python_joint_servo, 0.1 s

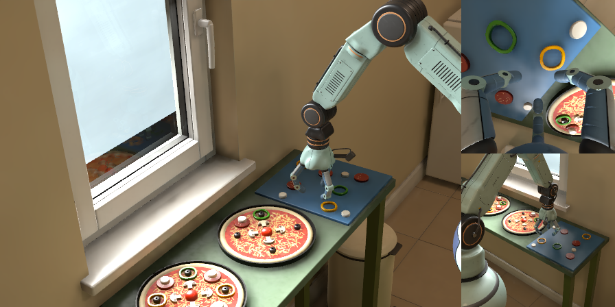R joints 7 38 105 2 29 -91, 473 -62 52, 1 0 -100, 15 99 0, 59, tips 0 -38 139, 33 18 140, -33 19 140. Torso joints 284. Base. Camera -81 1436 1097, 42 -76 -50, -89 -46 -5
arm.servo_j([0.127, 0.671, 1.829, 0.042, 0.505, -1.587])
arm.gripper.move(0.059)
arm.move_thumb(0.000, -0.038, 0.139)
arm.move_index(0.033, 0.018, 0.140)
arm.move_middle(-0.033, 0.019, 0.140)
torso.move(0.284)
base.move(0.000, 0.000, 0.000)

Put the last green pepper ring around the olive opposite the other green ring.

arm.servo_j([0.221, 0.656, 1.888, 0.046, 0.467, -1.716])
arm.move_thumb(0.000, -0.038, 0.140)
arm.move_index(0.033, 0.019, 0.140)
